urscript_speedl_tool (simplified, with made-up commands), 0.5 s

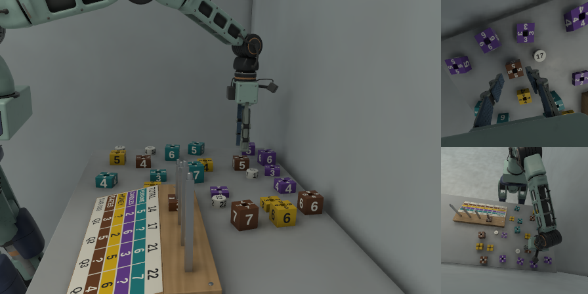R 76 312 1169, 0 100 0, 14 0 -99, 58. Base. Camera 1197, 1 27 96, 100 -4 0

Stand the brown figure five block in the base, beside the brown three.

speedl(in_tool([-0.001, 0.001, 0.041, 0.00, 0.00, 0.00]), a=5)
rq_move(148)
set_base([0.000, 0.000, 0.000])
